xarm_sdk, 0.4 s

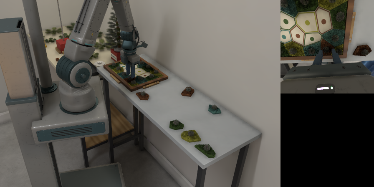R 334 259 832, 0 0 -100, 40 -92 0, 30. Camera 96 -1091 1621, 17 81 -55, 98 -21 -1
arm.set_servo_cartesian([334.0, 259.2, 832.2, 179.9, -0.1, 23.5])
arm.set_gripper_position(234)

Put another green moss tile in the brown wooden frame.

arm.set_servo_cartesian([359.6, 179.0, 849.3, 179.9, -0.1, 24.0])
arm.set_gripper_position(312)
